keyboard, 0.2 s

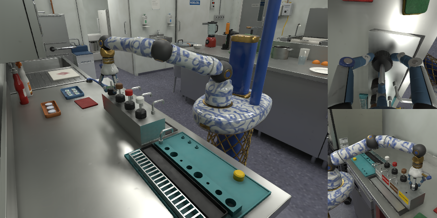R -293 396 1083, 0 100 -1, 98 1 21, 44, tips 0 -29 146, 24 16 146, -28 14 146. Base. Camera 1429, 0 43 90, 100 1 0

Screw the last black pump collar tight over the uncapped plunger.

> z2 thumb 0 -4 1 index 4 2 1 middle -4 2 1
